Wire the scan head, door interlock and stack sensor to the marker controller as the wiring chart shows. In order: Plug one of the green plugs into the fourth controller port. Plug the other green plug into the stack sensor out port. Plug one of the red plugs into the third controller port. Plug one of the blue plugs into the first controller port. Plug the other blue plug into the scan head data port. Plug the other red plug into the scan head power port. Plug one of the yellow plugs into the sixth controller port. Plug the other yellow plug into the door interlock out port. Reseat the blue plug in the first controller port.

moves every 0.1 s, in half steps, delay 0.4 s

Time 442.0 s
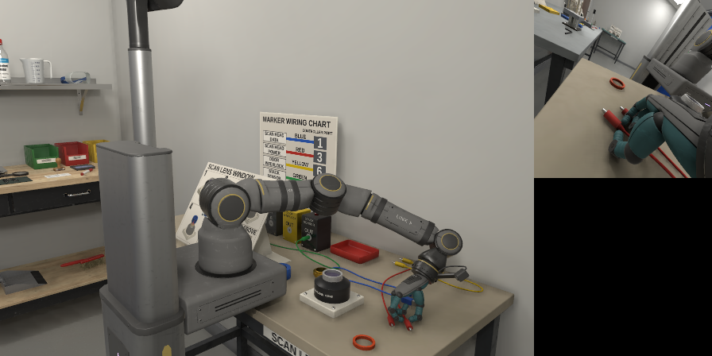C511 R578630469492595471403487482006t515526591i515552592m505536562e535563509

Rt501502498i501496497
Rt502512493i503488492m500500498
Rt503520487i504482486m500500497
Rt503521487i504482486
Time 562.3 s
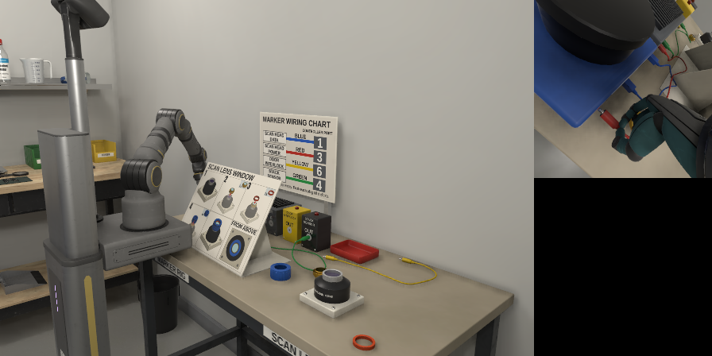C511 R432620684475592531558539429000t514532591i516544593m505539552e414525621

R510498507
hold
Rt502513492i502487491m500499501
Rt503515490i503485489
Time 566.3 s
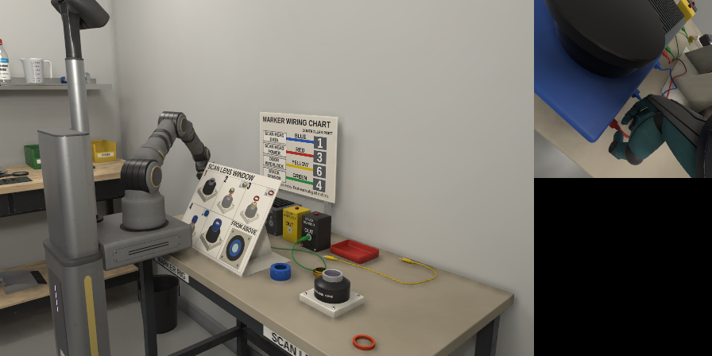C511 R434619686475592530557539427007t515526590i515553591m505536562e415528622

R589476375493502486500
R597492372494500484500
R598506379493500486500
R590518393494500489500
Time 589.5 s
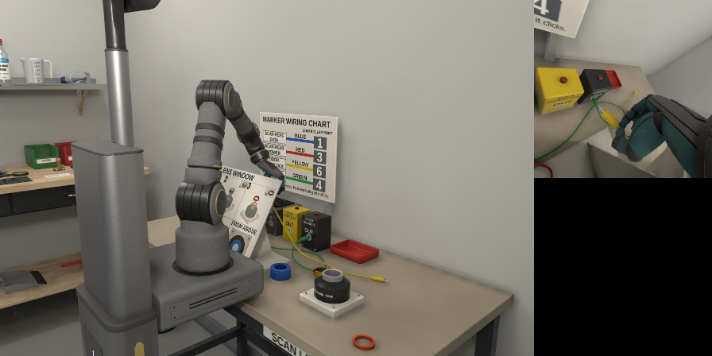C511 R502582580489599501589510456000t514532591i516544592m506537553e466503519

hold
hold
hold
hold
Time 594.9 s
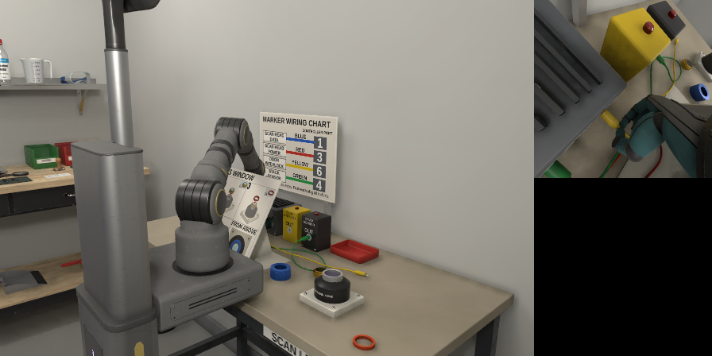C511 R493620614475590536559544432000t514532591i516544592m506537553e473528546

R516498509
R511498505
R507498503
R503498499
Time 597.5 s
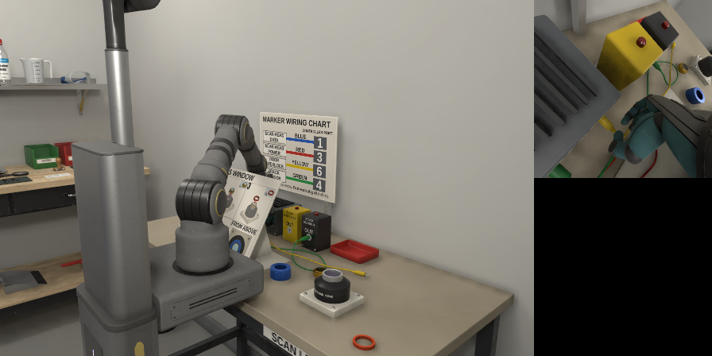C511 R495615613475590536559544432006t515526590i515553592m505536562e473526545

hold
hold
R498478488496514498500
R502460475490528498500
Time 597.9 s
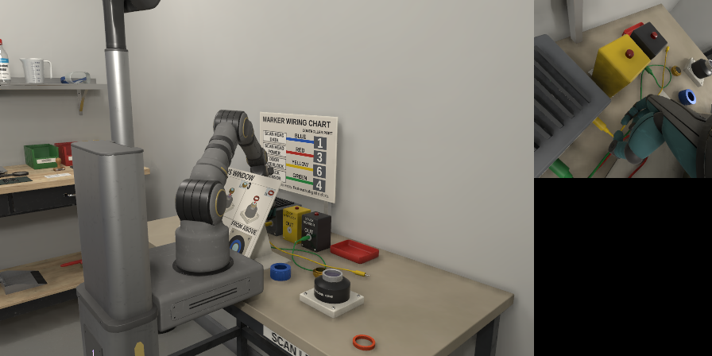C511 R495610612475590536558544432006t515526590i515553592m505536562e473523542

R522452449485542495500
R550456424478550495500
R582468401476550496500
R604478386475548498500
R618488374475546498500
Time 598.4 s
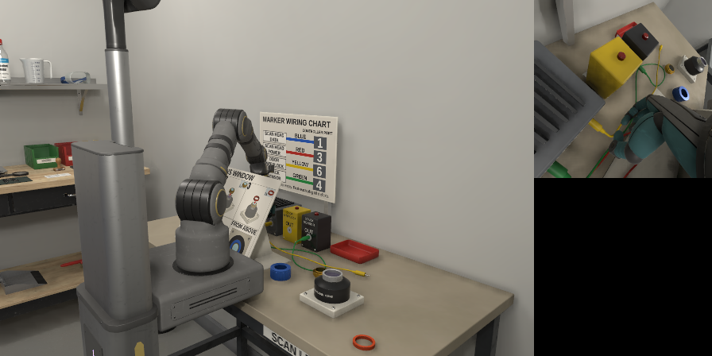C511 R495606610478591536553541426006t515526590i515553592m505536562e472522542

R620492369477546499500
R620496364478548499500
R618502364478550499500
R615512365480552500500
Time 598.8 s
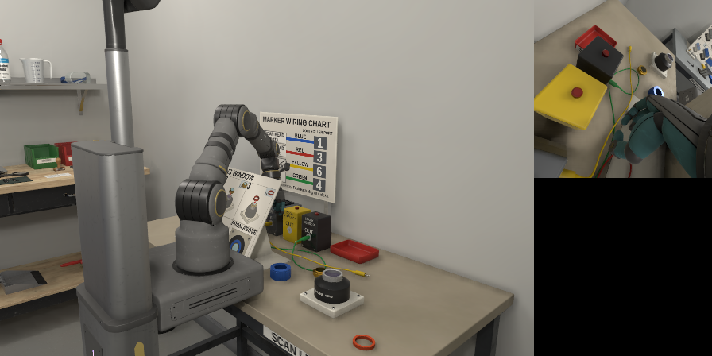C511 R505602598488595530534532412006t515526590i515553592m505536562e474519538

R615524367480554502500
R612538372481558503500
R609550379481560505500
R602558385481562505500
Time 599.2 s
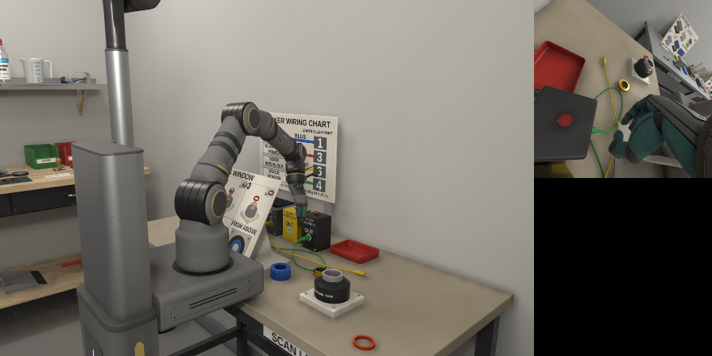C511 R527601574496598519507519402006t515526590i515553592m505536562e480517534

R597562392480562506500
R585564404482556505500
R573564418486548507500
R551562442491534505500
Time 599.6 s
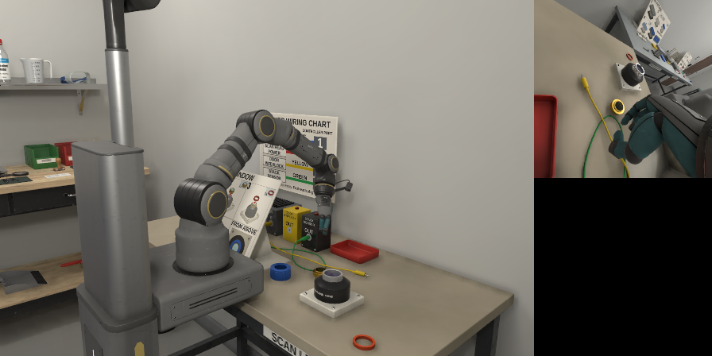C511 R544607555498600510476509403006t515526590i515553592m505536562e490523533

R532554462495522502500
R518540479497512501500
R509526489
R505512493500504500500
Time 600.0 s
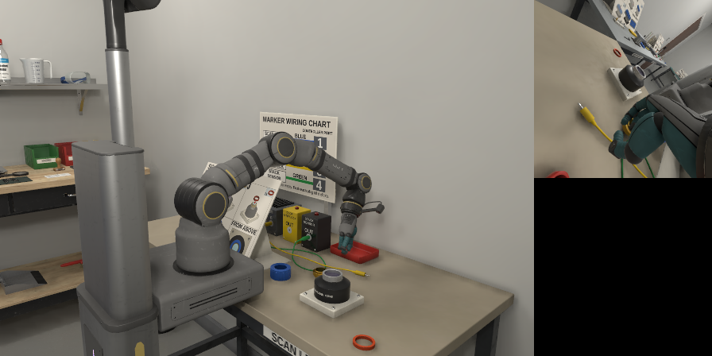C511 R557617540496600501448499414006t515526590i515553592m505536562e504538532

hold
hold
hold
R500500500
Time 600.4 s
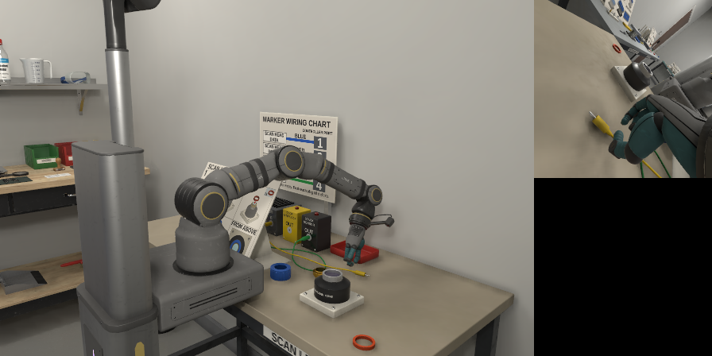C511 R560623536495600499442497418006t515526590i515553592m505536562e510547530

hold
hold
R499500502
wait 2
R499516502
R499530502
R499538502
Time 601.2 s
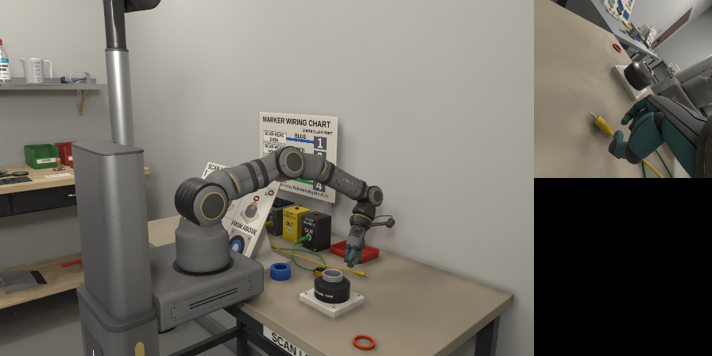C511 R560624536495600500441497419006t515526590i515553592m505536562e510547530

R502534501
R500524500
hold
hold
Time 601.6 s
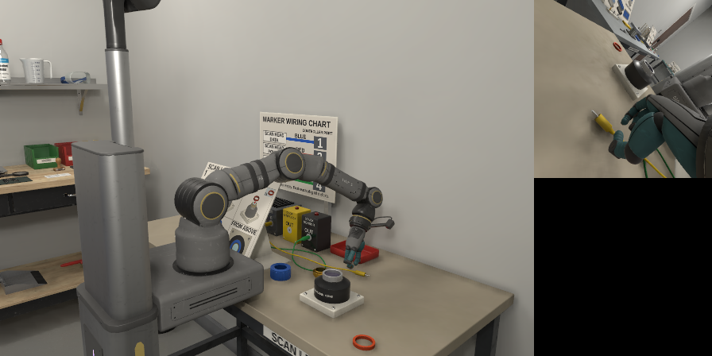C511 R560626536495600499441497419006t515526590i515553592m505536562e510549530

hold
Rt500501500i501497500
Rt500504500i501495500
hold
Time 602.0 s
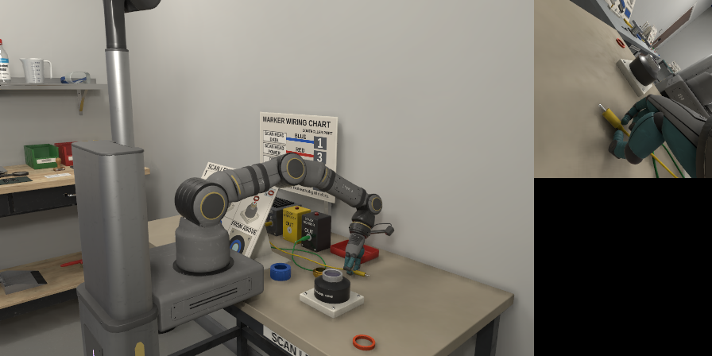C511 R560630536495600499441497419006t515526590i515553592m505536562e511552530

Ri500495500
Rt500503500i500495500
Ri501495500
R500498500t500499500i500499500
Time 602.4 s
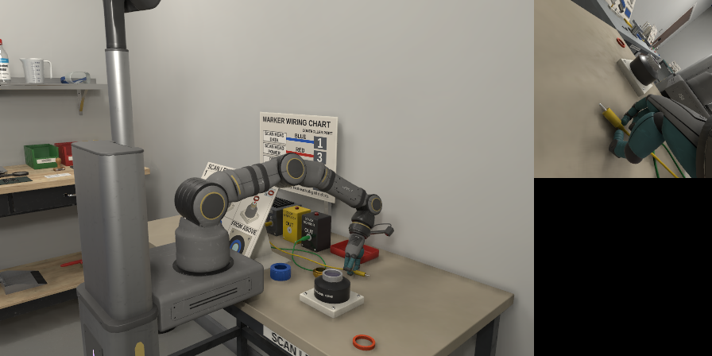C511 R560630536495600500441497419003t515528590i516550592m505536562e511552530

R502488501t501508496i502491495m500500499
R502474501t502516490i503485489m500500498
R501450498t503521486i504481484m500500497
R501432498i503482485
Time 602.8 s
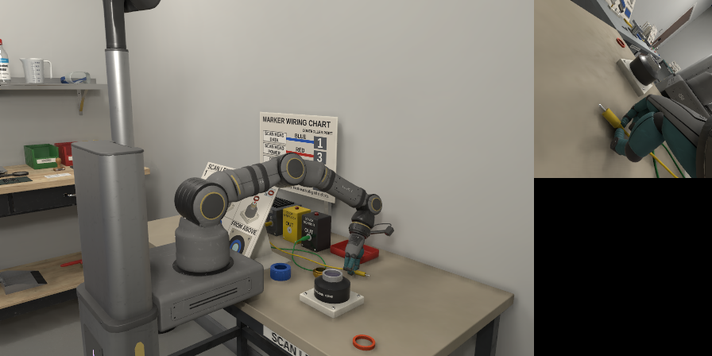C511 R560630536495600500441497419000t515530591i516546592m505536562e511552530

R499442497t503519488m500500497
Ri504482487
Rm500500497
hold
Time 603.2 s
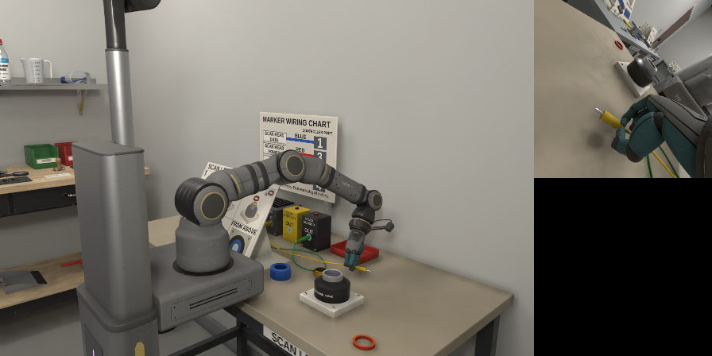C511 R560626536495600500441497419000t514532589i516544591m505536560e510550530

hold
Ri504482486m500500498
R500496500498498499500e502496494
R495482502500494500500e494480498
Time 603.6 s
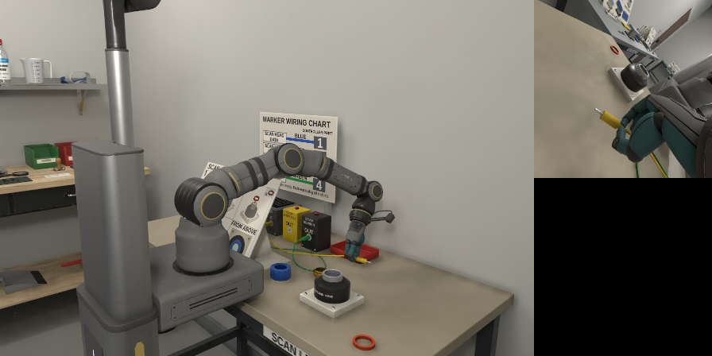C511 R560620536495600500441497419000t514532589i516544591m505536557e509545530

R488464508501486498500m500501498e482458501
R468454519506470496500
R447454532509452495500
R427456543513438495500
R414460552515430496500
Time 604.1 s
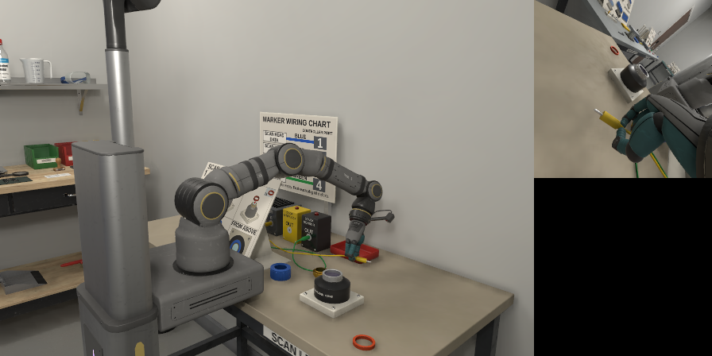C511 R560620536495600499442497419000t514532589i516544591m505536555e509544530

R405462563517428496500
R401464573516430498500
R400466581515432500500
R402468586514432502500
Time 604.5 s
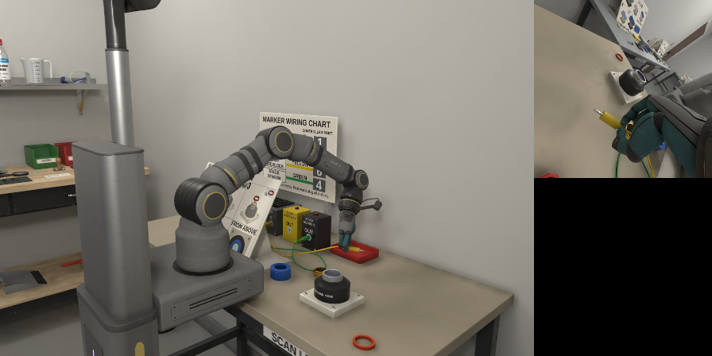C511 R555614540497600502456500410000t514532589i516544591m505537553e501531531

R406470586516430503500
R410472583515428505500
R416478579513428506500
R418486573511428505500
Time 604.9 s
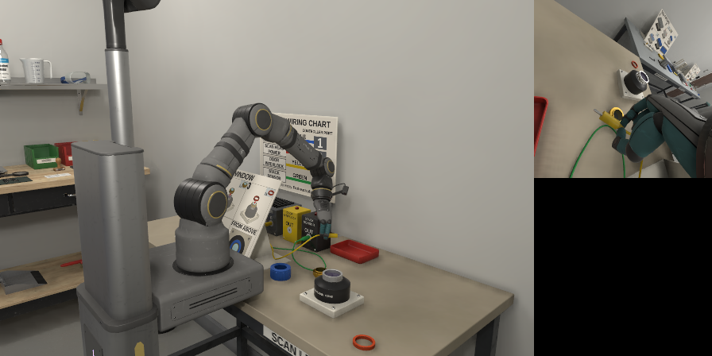C511 R539607551497599510497510401000t514532589i516544591m505537553e487517530

R425498568508428506500
R433510560508430506500
R445518550507442505500
R458522543507458505500
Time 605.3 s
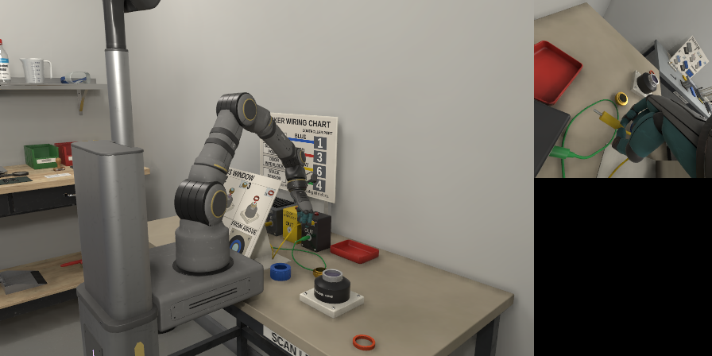C511 R526603563491598516530518406000t514532589i516544591m505537553e477510527

R471520531505474504500
R482514521505484504500
hold
hold
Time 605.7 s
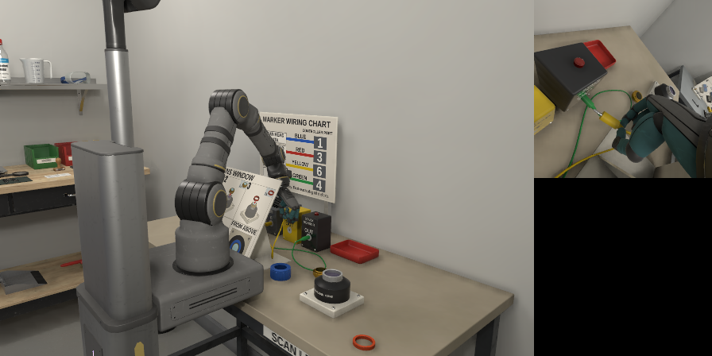C511 R513603575482597515565523428000t514532589i516544591m505537553e473509526

hold
hold
hold
hold
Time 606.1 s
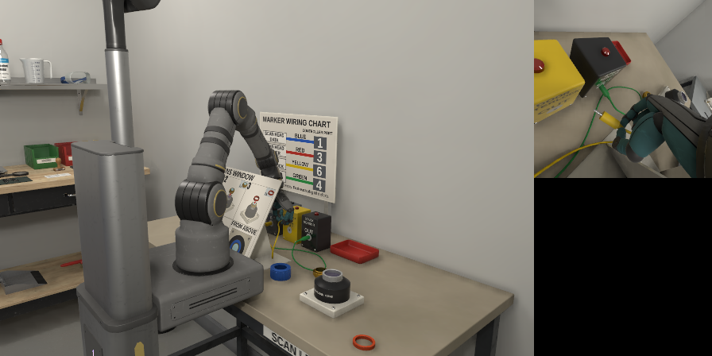C511 R509606579478597514573526436000t514532589i516544591m505537553e472509527

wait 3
R495514517505504504500
R489530536509510510500
R484550556513520514500
R486562563516528518500
R490562552515526515500
R496556535513520510500
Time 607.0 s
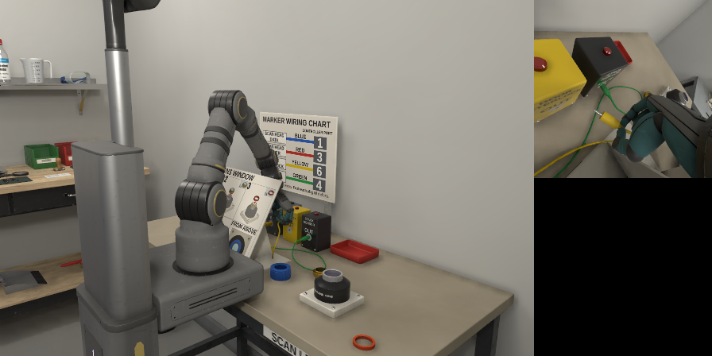C511 R508606580477596515573527437000t514532589i516544591m505537553e472509528

R498540519
R500526509506506502500
R500514504
R502506501
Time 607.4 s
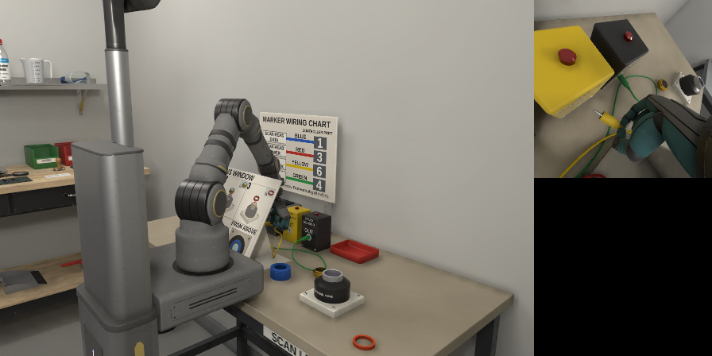C511 R506615589472593525562537431000t514532589i516544591m505537553e476516535

hold
hold
R501500498500512500500
R500500500500524500500
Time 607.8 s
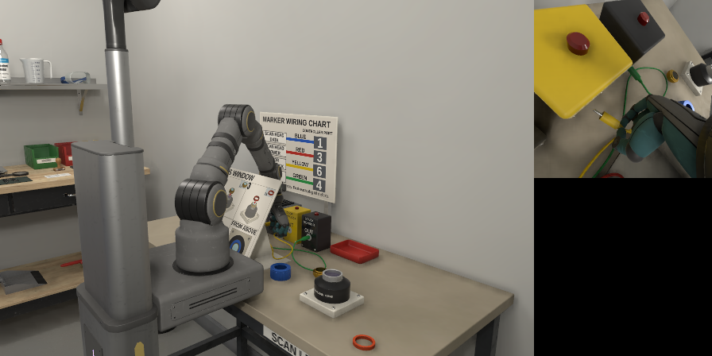C511 R505620592471591530558541430000t514532589i516544591m505537553e477519537

R500500500500534500500
R500500500500536500500
R502498501500528500500
hold
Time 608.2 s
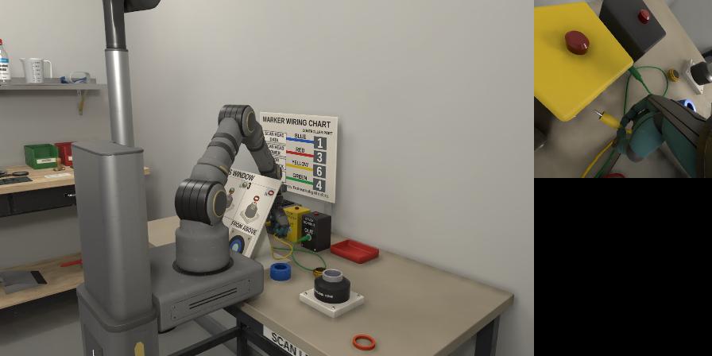C511 R505621592472591531556541428000t514532589i516544591m505537553e477519537

hold
hold
R501500498
Re508500497
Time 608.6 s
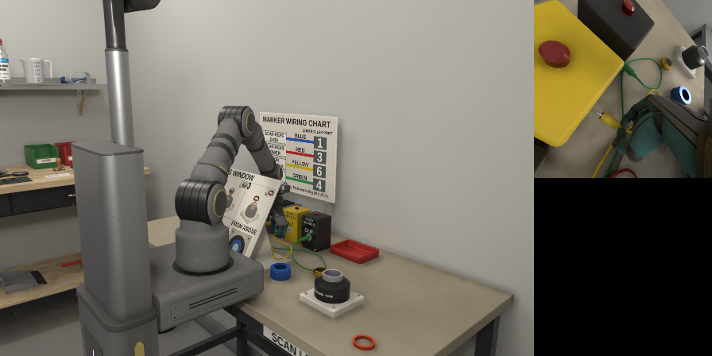C511 R505621592478591535544541420000t514532589i516544591m505537553e477520538

hold
hold
hold
hold
hold
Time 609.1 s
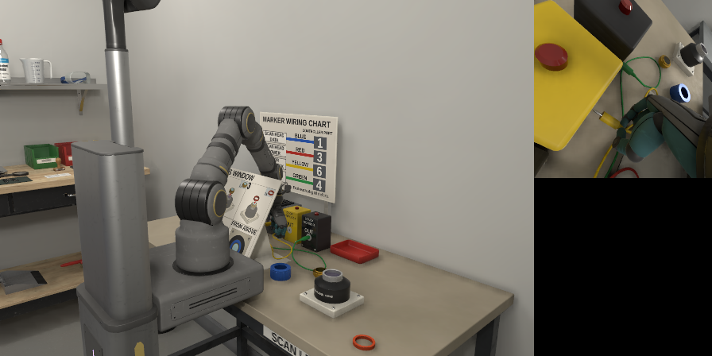C511 R505621592478591535541541419000t514532589i516544591m505537553e477520538

R504498502
R507498503
R510498507
R514498508
R513498510
R514500508
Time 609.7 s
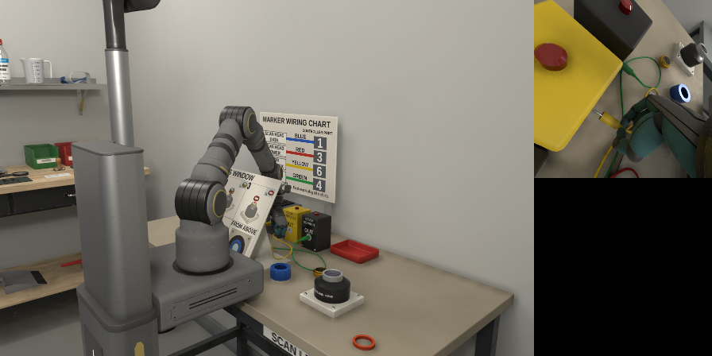C511 R505621592478591535541541419000t514532589i516544591m505537553e478520538

R513500510
R512498507
R510498507
hold
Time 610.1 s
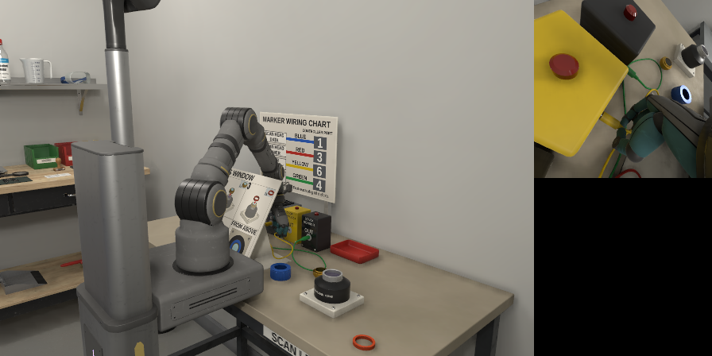C511 R507620594478591535541541419000t514532589i516544591m505537553e479521539

hold
hold
hold
R507500503
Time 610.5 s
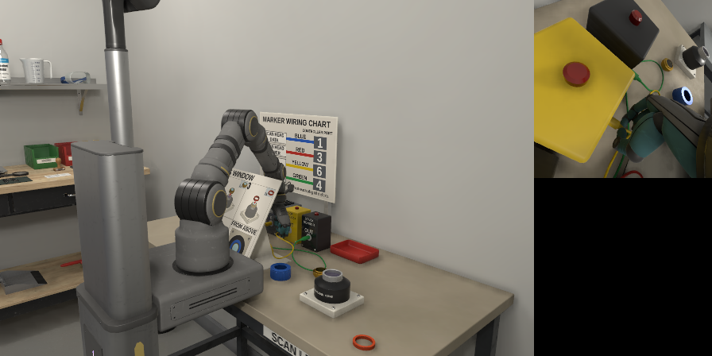C511 R508620595478591535541541419000t513532589i516544591m505537553e479522540

R510498507
R513498510
R517498512
R519498512
R517498512
hold
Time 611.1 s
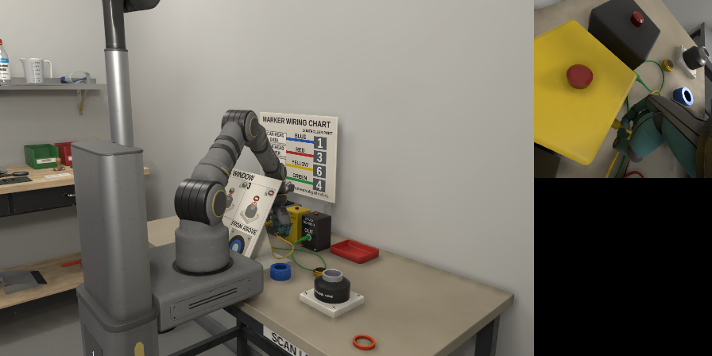C511 R509621595478591535541541419000t513532589i516544591m505537553e480523540

R507498505
R502498501
R499498497
R495498496
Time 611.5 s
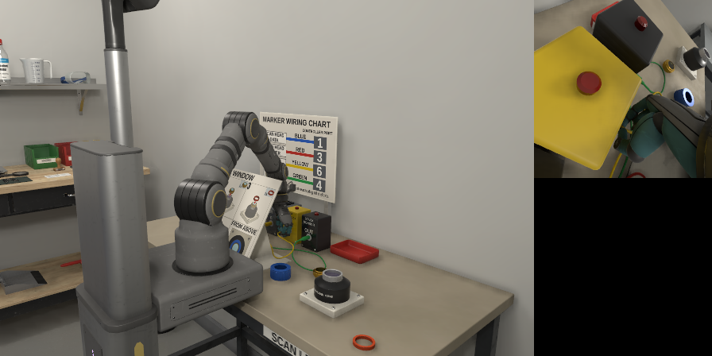C511 R510621596478591535541541419000t512533589i516544592m505537553e480524540

hold
R497498497
hold
hold
